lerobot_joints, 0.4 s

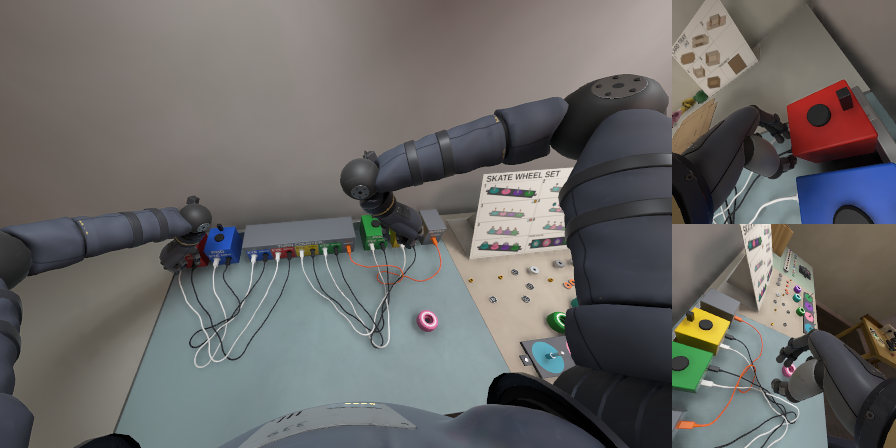R joints 107 28 -119 111 -85 103 2, 440 -199 232, 5 -2 -100, -23 -97 0, 25, tips 15 27 125, 24 67 125, 6 67 125, -10 41 66, -22 40 59. L joints 83 42 -119 77 -112 86 -31, 536 404 63, 2 1 -100, 24 -97 0, 26, tips 15 -26 124, 24 -67 125, 7 -67 125, -10 -40 65, -21 -40 57. Torso joints 774. Base. Head -7 50. Camera 128 -9 681, 64 -8 -77, -12 -99 0
{"right_j1.pos": 107.0, "right_j2.pos": 27.9, "right_j3.pos": -119.1, "right_j4.pos": 111.2, "right_j5.pos": -84.7, "right_j6.pos": 102.7, "right_j7.pos": 2.3, "right_grip.pos": 26, "right_thumb_x.pos": 14.9, "right_thumb_y.pos": 26.5, "right_thumb_z.pos": 124.5, "right_index_x.pos": 23.8, "right_index_y.pos": 66.5, "right_index_z.pos": 125.3, "right_middle_x.pos": 6.5, "right_middle_y.pos": 67.1, "right_middle_z.pos": 124.9, "right_ring_x.pos": -9.8, "right_ring_y.pos": 40.6, "right_ring_z.pos": 65.9, "right_little_x.pos": -21.8, "right_little_y.pos": 39.5, "right_little_z.pos": 59.3, "left_j1.pos": 82.6, "left_j2.pos": 42.1, "left_j3.pos": -118.8, "left_j4.pos": 77.4, "left_j5.pos": -111.7, "left_j6.pos": 85.9, "left_j7.pos": -31.2, "left_grip.pos": 27, "left_thumb_x.pos": 15.0, "left_thumb_y.pos": -26.2, "left_thumb_z.pos": 124.5, "left_index_x.pos": 23.7, "left_index_y.pos": -66.9, "left_index_z.pos": 125.3, "left_middle_x.pos": 6.6, "left_middle_y.pos": -67.2, "left_middle_z.pos": 125.1, "left_ring_x.pos": -9.6, "left_ring_y.pos": -40.3, "left_ring_z.pos": 65.1, "left_little_x.pos": -21.4, "left_little_y.pos": -40.3, "left_little_z.pos": 56.7, "t1.pos": 773.9, "forward.pos": 0.0, "left.pos": 0.0, "turn_left.pos": 0.0, "pan.pos": -6.9, "tilt.pos": 49.9}

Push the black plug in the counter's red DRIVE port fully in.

{"right_j1.pos": 106.9, "right_j2.pos": 27.9, "right_j3.pos": -119.2, "right_j4.pos": 111.1, "right_j5.pos": -84.7, "right_j6.pos": 102.6, "right_j7.pos": 2.2, "right_grip.pos": 26, "right_thumb_x.pos": 14.8, "right_thumb_y.pos": 26.7, "right_thumb_z.pos": 124.5, "right_index_x.pos": 23.8, "right_index_y.pos": 67.3, "right_index_z.pos": 125.1, "right_middle_x.pos": 6.4, "right_middle_y.pos": 67.1, "right_middle_z.pos": 124.9, "right_ring_x.pos": -9.9, "right_ring_y.pos": 40.6, "right_ring_z.pos": 65.5, "right_little_x.pos": -21.6, "right_little_y.pos": 39.5, "right_little_z.pos": 59.3, "left_j1.pos": 88.1, "left_j2.pos": 51.1, "left_j3.pos": -120.0, "left_j4.pos": 94.9, "left_j5.pos": -113.0, "left_j6.pos": 91.4, "left_j7.pos": -25.3, "left_grip.pos": 27, "left_thumb_x.pos": 15.0, "left_thumb_y.pos": -26.7, "left_thumb_z.pos": 124.9, "left_index_x.pos": 23.5, "left_index_y.pos": -67.2, "left_index_z.pos": 125.2, "left_middle_x.pos": 6.6, "left_middle_y.pos": -67.5, "left_middle_z.pos": 125.7, "left_ring_x.pos": -9.6, "left_ring_y.pos": -40.5, "left_ring_z.pos": 66.3, "left_little_x.pos": -21.4, "left_little_y.pos": -39.3, "left_little_z.pos": 58.8, "t1.pos": 774.2, "forward.pos": -0.1, "left.pos": 0.0, "turn_left.pos": 0.0, "pan.pos": -6.9, "tilt.pos": 49.9}
